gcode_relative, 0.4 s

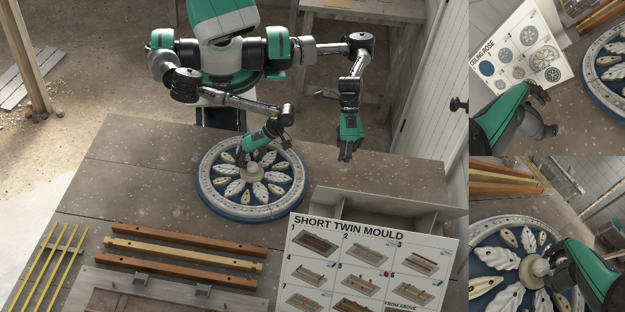R 469 88 66, 0 0 -100, 7 -100 0, 21, tips 4 31 122, 23 71 126, 5 63 124, -10 43 56, -22 42 51. L 469 380 113, 0 -1 -100, -100 0 0, 49, tips 15 -14 125, 24 -79 125, 6 -79 125, -10 -40 66, -21 -40 59. Base. Camera 1579 -47 1309, -68 5 -73, 5 100 1

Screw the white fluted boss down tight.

T1 G91 G1 X-0.1 Y-0.3 Z0.2 A0.0 B0.0 C0.0 S32.5
T1 M100 (thumb) 2.0 -9.0 1.0
T1 M100 (index) 0.1 6.7 0.3
T1 M100 (middle) 0.4 6.9 1.0
T1 M100 (ring) 0.2 -0.9 1.2
T2 G91 G1 X0.0 Y0.0 Z0.0 A0.0 B0.0 C0.0 S49.5
M100 (base) 0.4 0.2 0.0
